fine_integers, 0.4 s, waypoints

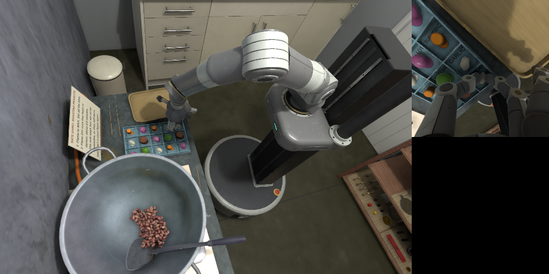R 522 -74 23, -5 -7 -100, -61 -79 8, 7, tips 0 -10 175, 30 111 167, 0 20 178, -30 115 165. Base. Camera 615 505 950, -21 -47 -86, -98 11 18
52235,-7377,2270,28980,-9880,-405,680,0,-1018,17515,3034,11100,16730,0,1992,17769,-3034,11477,16546,0,0,0

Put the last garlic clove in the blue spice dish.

52229,-7405,2273,28978,-9924,-399,942,0,-1228,17529,3034,11122,16724,0,2211,17794,-3034,11577,16496,0,0,0
